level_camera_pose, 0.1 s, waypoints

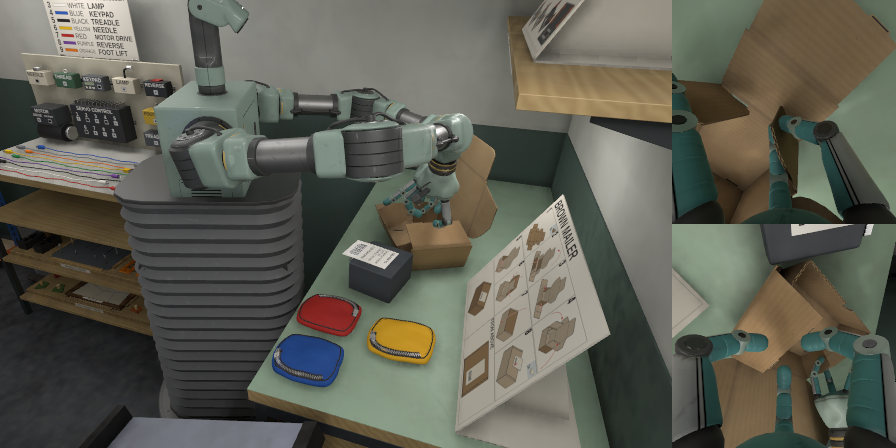R 235 506 928, -1 97 24, -31 -23 92, 40, tips 0 -27 133, 25 15 133, -25 14 133. L 252 598 1148, -20 98 -3, 25 9 96, 67, tips 0 1 144, 96 -56 128, -1 -12 145. Base. Camera 645, 0 49 87, 100 -1 0
R559627482499597524469477592040t500500500i500500500m500500500 L563649537480598497525509596067t500500500i500500500m500500500 B500500500

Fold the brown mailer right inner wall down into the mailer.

R549628485508599512431497572033t500496502i495497498m505497498 L563650537476597496524510596066t500491495i503498496m504515495 B500500501
